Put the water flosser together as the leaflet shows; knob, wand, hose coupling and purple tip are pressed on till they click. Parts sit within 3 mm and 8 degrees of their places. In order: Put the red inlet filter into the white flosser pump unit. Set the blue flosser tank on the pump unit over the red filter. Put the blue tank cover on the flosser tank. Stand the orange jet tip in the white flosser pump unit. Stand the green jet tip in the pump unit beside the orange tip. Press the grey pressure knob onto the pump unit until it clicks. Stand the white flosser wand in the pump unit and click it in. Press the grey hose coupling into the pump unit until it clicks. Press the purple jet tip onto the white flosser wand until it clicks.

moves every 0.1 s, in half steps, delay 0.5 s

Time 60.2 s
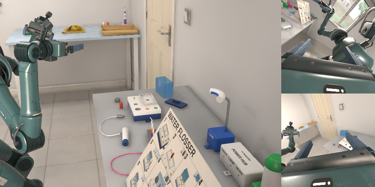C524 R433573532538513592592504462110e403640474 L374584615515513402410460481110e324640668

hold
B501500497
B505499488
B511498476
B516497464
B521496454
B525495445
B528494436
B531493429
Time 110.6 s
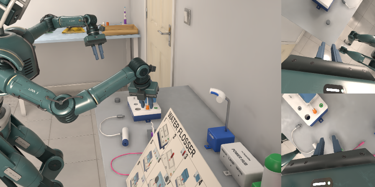C524 R506644535515592537595497468026e433619490 L443624652525589462416500445021e363586707

R507538482
R508540500
R504528510
R502512506
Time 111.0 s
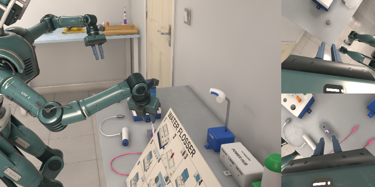C524 R507649514521589541590500456026e426621479 L443624652525589462416500445021e363586707

hold
hold
hold
hold
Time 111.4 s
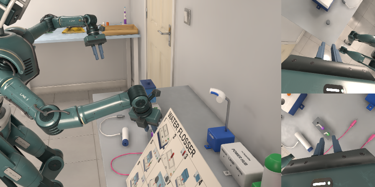C524 R509657511522588542589500454026e424624477 L443624652525589462416500445021e363586707

hold
hold
R498500502
hold
R500500500
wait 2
Re500488492
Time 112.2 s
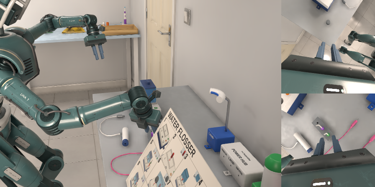C524 R509658511522588542589499454026e424624477 L443624652525589462416500445021e363586707

Re499474484
R500498500e499466480
Re499468482
Re499468484
Re501468488
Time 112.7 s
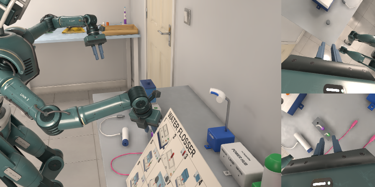C524 R509658511522588542589499454026e424624477 L443624652525589462416500445021e363586707

Re501470490
R500500502e504468492
Re502468492
Re502470494
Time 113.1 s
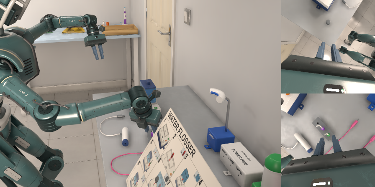C524 R509658511522588542589499454026e424618474 L443624652525589462416500445021e363586707

Re504468496
hold
Re500484498
R500500500500500502500
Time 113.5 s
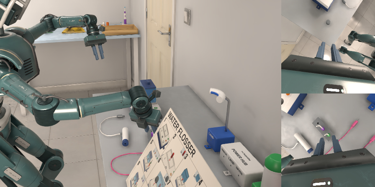C524 R509658511522588542589499454026e423612471 L443624652525589462416500445021e363586707

R500500500
hold
hold
R502516506
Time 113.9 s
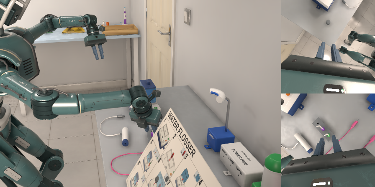C524 R509658511522588542589499454026e424606470 L443624652525589462416500445021e363586707

R507534512498498500500
R509546518498496500500
R509546518498496500500
R507538512
